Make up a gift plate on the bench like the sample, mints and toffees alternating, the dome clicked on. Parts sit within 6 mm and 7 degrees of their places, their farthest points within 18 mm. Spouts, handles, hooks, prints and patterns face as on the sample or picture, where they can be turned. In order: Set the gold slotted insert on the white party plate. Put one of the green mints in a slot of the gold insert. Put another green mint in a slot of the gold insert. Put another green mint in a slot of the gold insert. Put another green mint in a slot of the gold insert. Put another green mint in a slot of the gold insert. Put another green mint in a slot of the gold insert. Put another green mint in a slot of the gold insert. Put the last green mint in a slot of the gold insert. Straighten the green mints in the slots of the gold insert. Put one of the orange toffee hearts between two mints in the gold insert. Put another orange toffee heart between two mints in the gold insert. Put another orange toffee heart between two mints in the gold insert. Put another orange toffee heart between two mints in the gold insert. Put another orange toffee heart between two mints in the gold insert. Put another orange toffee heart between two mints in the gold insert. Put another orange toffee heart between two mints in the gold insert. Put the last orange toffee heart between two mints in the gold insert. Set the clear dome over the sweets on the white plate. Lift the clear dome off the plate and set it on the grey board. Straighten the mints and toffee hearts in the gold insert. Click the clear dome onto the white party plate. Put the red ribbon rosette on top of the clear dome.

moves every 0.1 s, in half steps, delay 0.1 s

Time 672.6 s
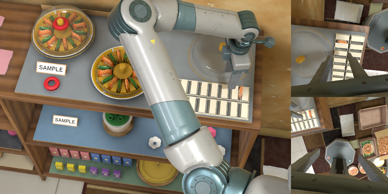C560 R605770386500600500588500453128e685726372 L567827451499600500499500400053e492727433

L548540485499532496500
L521544492
L507544496
L501540498
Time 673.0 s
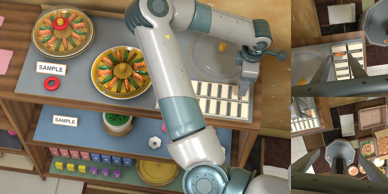C560 R604770386500600500588500453128e685726372 L572834449500600500485500401053e497730436

L502532499
L501522498
L501514498
hold
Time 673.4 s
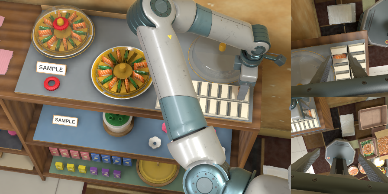C560 R605770386500600500588500453128e685726372 L573838449500600500485500401053e498732438

hold
hold
L499500498501500502497
hold
L499500498500500500497
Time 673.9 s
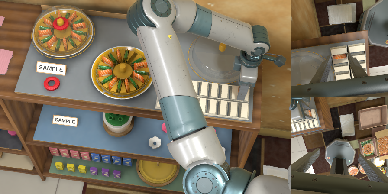C560 R605770386500600500588500453128e685726372 L573838449500600500485500401050e499732438

hold
L501500498500500500497
hold
L501500498500500500497
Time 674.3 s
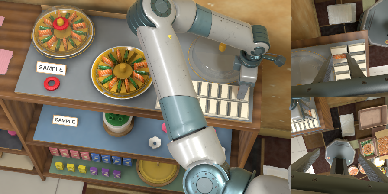C560 R604770386500600500588500453128e685726372 L573838449500600500485500401044e499732438

hold
L499498498
L499478498
L501454498
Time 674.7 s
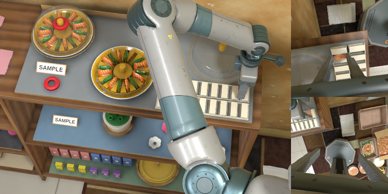C560 R605770386500600500588500453128e685726372 L573838449500600500485500401044e498732437

L501432498
L499422496501498502500
L486428502501486502500
L467440509500470500500e461482473
